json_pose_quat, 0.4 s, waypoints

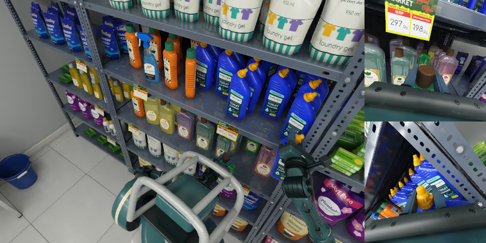R 510 -158 576, 96 27 5, 25 -79 -56, 33. L 526 66 252, 99 -12 -6, -12 -99 -2, 35. Base. Camera -144 -125 1168, 58 40 -71, 57 -82 -1
{"right": {"position": [0.510, -0.158, 0.576], "rotation": [0.304, -0.680, 0.113, -0.657], "gripper": 0.033}, "left": {"position": [0.526, 0.066, 0.252], "rotation": [0.036, 0.728, -0.051, 0.683], "gripper": 0.035}, "base": [0.000, 0.000, 0.000]}

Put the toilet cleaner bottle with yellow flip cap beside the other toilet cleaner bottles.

{"right": {"position": [0.514, -0.057, 0.649], "rotation": [0.310, -0.679, 0.106, -0.657], "gripper": 0.000}, "left": {"position": [0.556, 0.026, 0.229], "rotation": [0.021, 0.729, -0.030, 0.683], "gripper": 0.026}}
